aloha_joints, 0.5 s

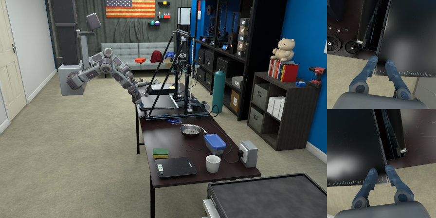R joints 124 12 17 92 3 -8 -2, 517 -153 129, 43 27 -86, -1 -95 -30, 18. L joints 121 16 25 91 11 -8 -7, 519 144 129, 42 -27 -86, 0 -95 30, 18. Torso joints 492. Base. Camera 353 -1995 858, 17 91 -38, 98 -18 1
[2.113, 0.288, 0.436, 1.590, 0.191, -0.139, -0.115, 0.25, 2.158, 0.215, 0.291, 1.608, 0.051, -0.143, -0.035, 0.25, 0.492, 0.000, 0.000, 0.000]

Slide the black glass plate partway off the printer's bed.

[2.081, 0.335, 0.443, 1.621, 0.126, -0.101, -0.128, 0.46, 2.129, 0.266, 0.299, 1.634, -0.013, -0.110, -0.049, 0.46, 0.492, 0.000, 0.000, 0.000]
